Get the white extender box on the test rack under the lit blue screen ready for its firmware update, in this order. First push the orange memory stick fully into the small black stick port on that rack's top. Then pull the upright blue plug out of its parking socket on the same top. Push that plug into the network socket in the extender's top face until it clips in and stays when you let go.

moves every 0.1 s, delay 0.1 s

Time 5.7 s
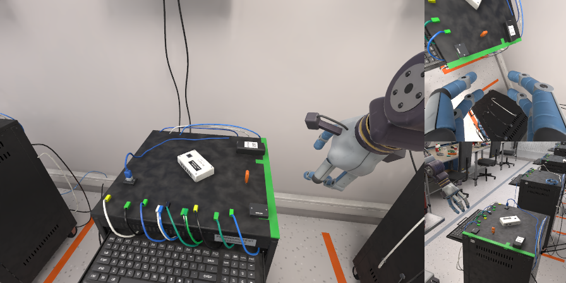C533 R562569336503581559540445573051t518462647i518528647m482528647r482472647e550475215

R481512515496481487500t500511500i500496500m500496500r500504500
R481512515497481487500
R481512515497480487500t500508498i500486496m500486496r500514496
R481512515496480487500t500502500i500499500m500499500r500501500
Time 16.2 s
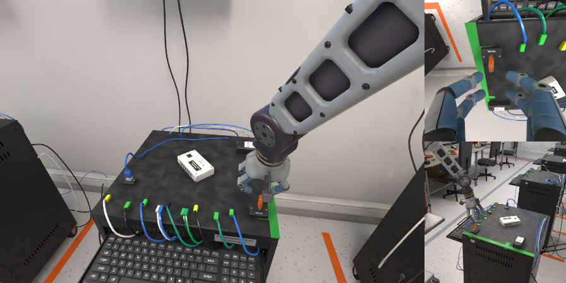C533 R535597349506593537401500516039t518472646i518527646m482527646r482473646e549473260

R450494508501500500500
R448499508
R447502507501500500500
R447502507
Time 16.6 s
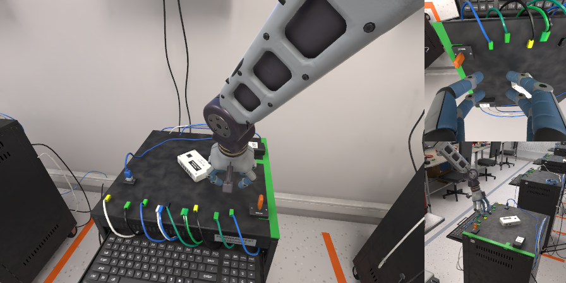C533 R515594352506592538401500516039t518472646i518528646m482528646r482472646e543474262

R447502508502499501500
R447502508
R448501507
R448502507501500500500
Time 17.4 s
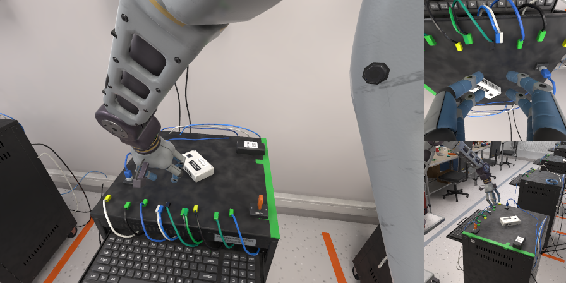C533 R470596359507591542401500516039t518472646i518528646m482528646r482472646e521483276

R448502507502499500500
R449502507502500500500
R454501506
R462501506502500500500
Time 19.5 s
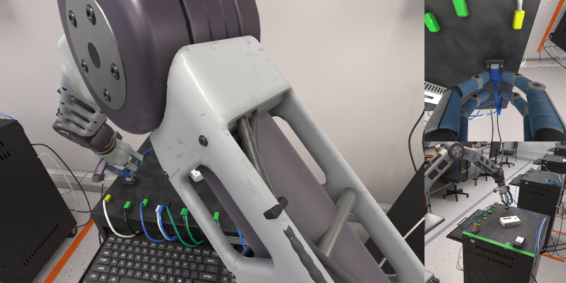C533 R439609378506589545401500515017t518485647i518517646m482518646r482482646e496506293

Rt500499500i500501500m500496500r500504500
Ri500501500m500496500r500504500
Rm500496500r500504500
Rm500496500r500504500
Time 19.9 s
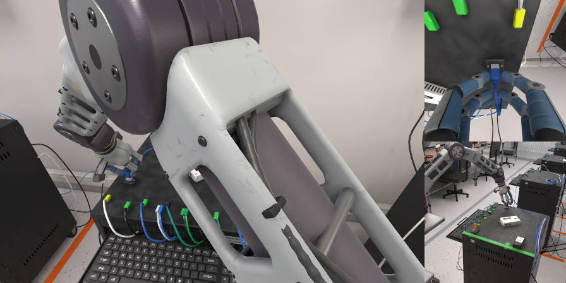C533 R439609378506589545401500515017t518484647i518517647m482513646r482487646e496507293

Rm500495500r500504500
Rm500495500r500505500
Rm500495500r500505500
Rm500495500r500505500
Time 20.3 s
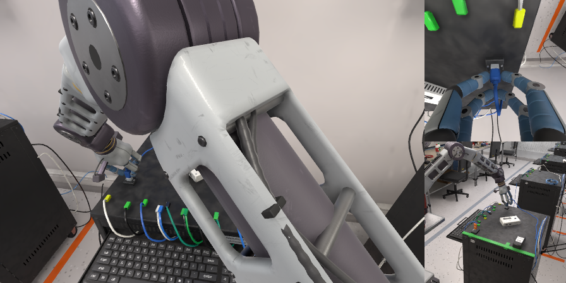C533 R439609378506589545401500515017t518484647i518517647m482508647r482492647e496507293

Rt500506498i500491497m500493497r500507497
Rt500518492i500475489m500477487r500522487
Rt500527486i500463479m500465475r500535475
Rt500529484i500460475m500463472r500537472
Ri500461475m500463472
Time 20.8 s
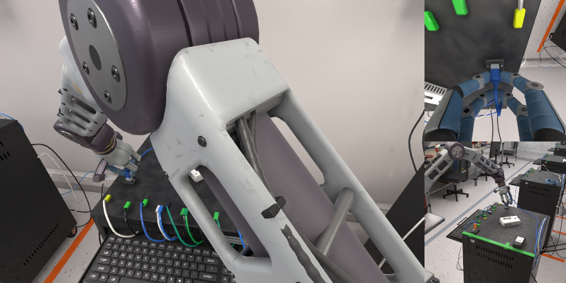C533 R439609378506589545401500515011t518487646i518514646m482504645r482495645e496507294

Rt500528484
R500499499
R500493499
R500486500500501500500
R504476502500505500500
R511473506499510500500
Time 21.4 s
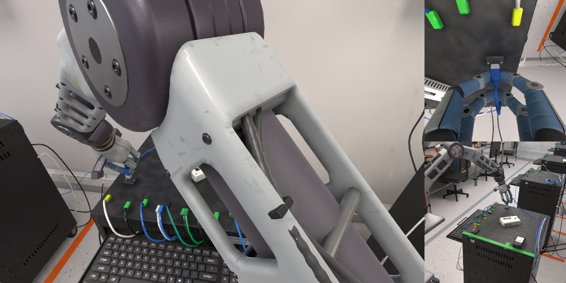C533 R439605378507589545401500516011t518487646i518514646m482504645r482495645e496506293

R525475513499515500500
R538484520500517500500
R546493525500518500500
R547498525500519500500
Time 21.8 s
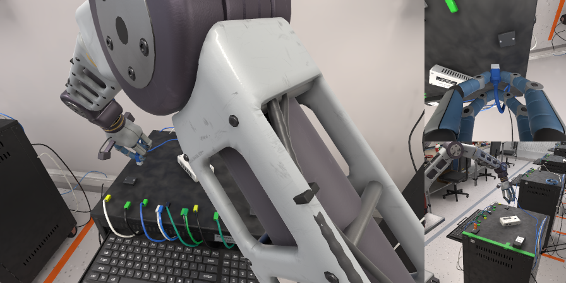C533 R452596384516589542407499536011t518487646i518514646m482504645r482495645e500503294

R547500526500519500500
R547499525500518499500
R547500525500518499500
R545502523500518500500
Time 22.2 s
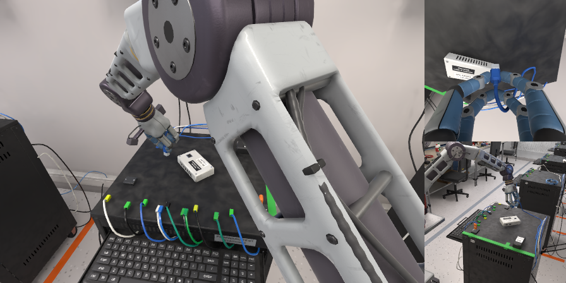C533 R472596395527589536420500560011t518487646i518514646m482504645r482495645e507504300

R538503520500518500500
R530505515500517499500
R518507509500514499500
R508507504500511500500
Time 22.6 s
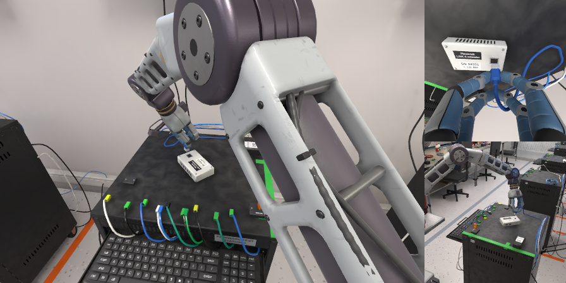C533 R487598402535589528438500578011t518487646i518514646m482504645r482495645e511508308

R502506501500506500500
hold
hold
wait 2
R500501500
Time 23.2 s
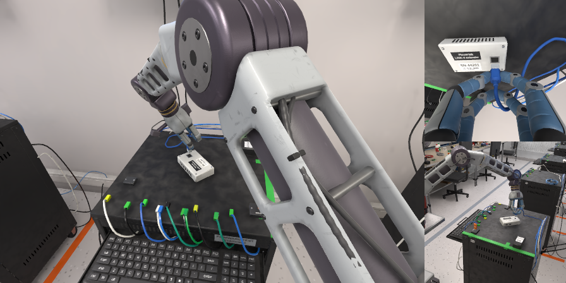C533 R488599402537589525444500583011t518487646i518514646m482504645r482495645e511511310

R499503500
R499505499
R499506499
R500506499
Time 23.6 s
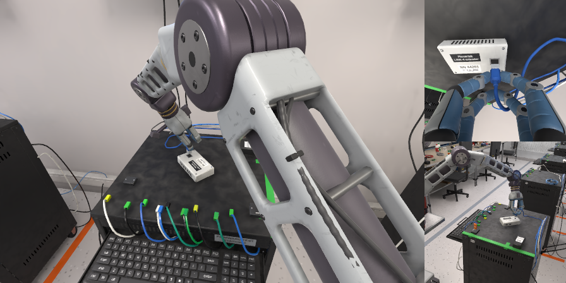C533 R488601402537589526444500583011t518487646i518514646m482504645r482495645e510511310

R500506500
R500506500
R500506500
R500506500
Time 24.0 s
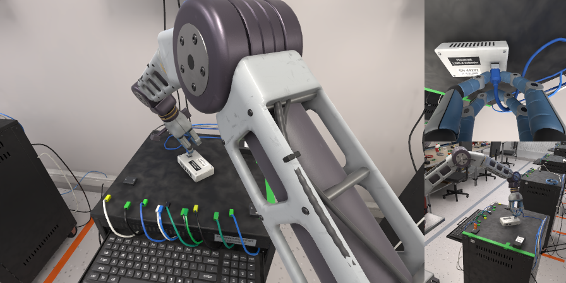C533 R488604402537589525444500583011t518487646i518514646m482504645r482495645e510512311

R500507500
R500509500
R501511500
R501513500
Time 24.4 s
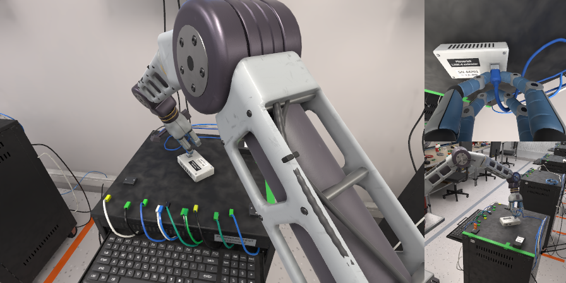C533 R488604402537589526444500583011t518487645i518514645m482504645r482495645e510512311

R501514500
R500501501500500500500
hold
R501502500500500499500
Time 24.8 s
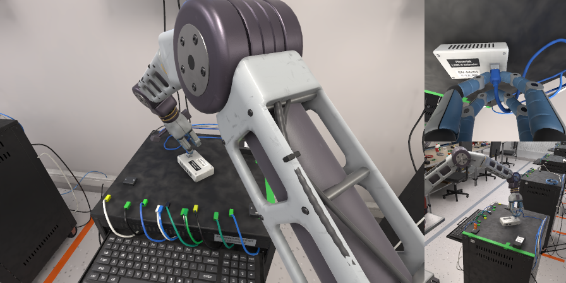C533 R488604402536590526444499583011t518487645i518514645m482504645r482495645e510512311

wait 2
R500502500
hold
R501501499
R501499499
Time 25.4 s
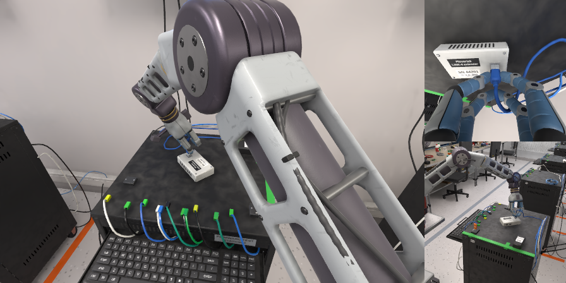C533 R488604402537589526444500583011t518487645i518514645m482504645r482495645e510512311

hold
R500499500
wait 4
Rt500524487i500465480m500468478r500532478
R500500500t500511494i500481491m500487491r500513491
Rt500497500i500500499m500509500r500491500
Rt500493501i500506501m500516501r500485501
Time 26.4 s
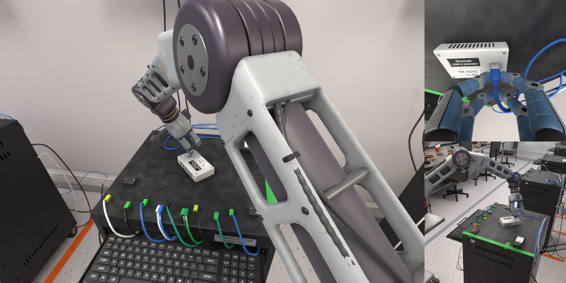C533 R488604402537589526444500583012t518486646i518514646m482505645r482494645e510512311

Rt500493501i500507501m500516502
Ri500507501m500514502
R496499497t500499500i500503500m500510501r500496501
R491497494i500500501
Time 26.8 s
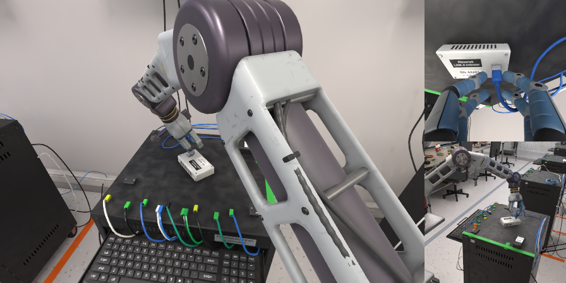C533 R488604402537589526444500583027t518479647i518521646m482521646r482481646e510512311

R482495488i500499500
R476491484m500498500
R471481480m500496500
R470471479m500496500
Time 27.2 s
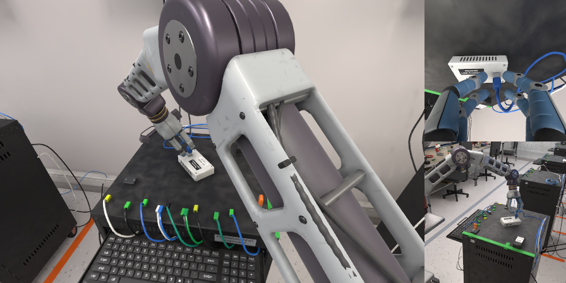C533 R480601396537589526444500583025t518479646i518521647m482524647r482480647e507511308

R473464482m500497500
R479463486
R486469490
R489476492
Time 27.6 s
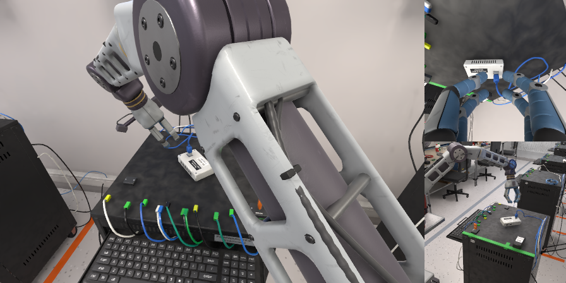C533 R469586389537589526444500583025t518479646i518521647m482521647r482480647e504507302

R495487496
hold
hold
hold
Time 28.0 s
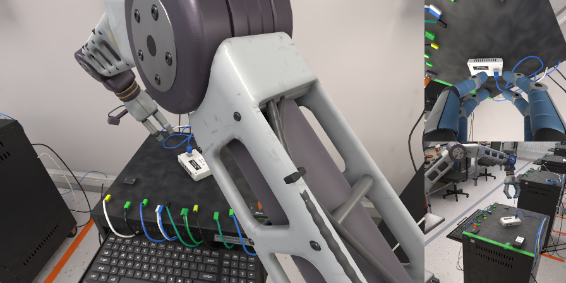C533 R467581388537589526444500583025t518479646i518521647m482520647r482480647e503506300

hold
hold
hold
hold
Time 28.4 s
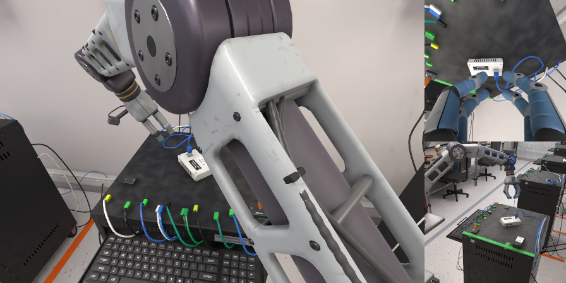C533 R468581388537589526444500583025t518479646i518521647m482520647r482480647e503506300

hold
hold
hold
hold
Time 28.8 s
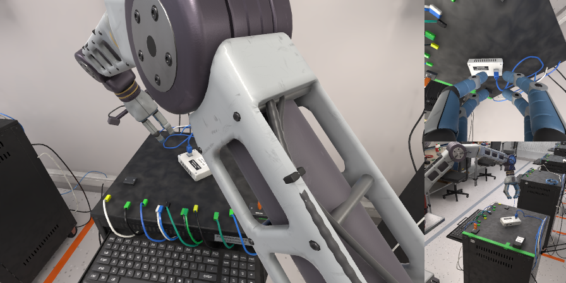C533 R468582388537589526444500583025t518479646i518521647m482520647r482480647e503506300

done
